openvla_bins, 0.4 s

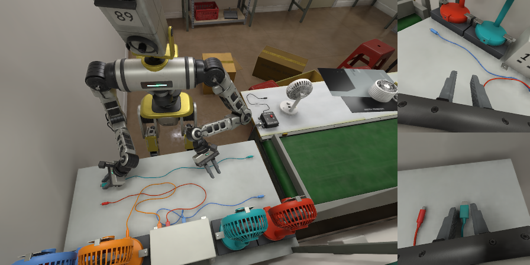R -450 247 865, -72 59 37, -39 -78 50, 27. L 76 190 835, 46 87 17, -80 49 -35, 27. Base. Camera 885, 2 -55 -83

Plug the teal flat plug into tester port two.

128 129 129 128 128 129 1 128 128 128 128 128 128 63 128 128 128
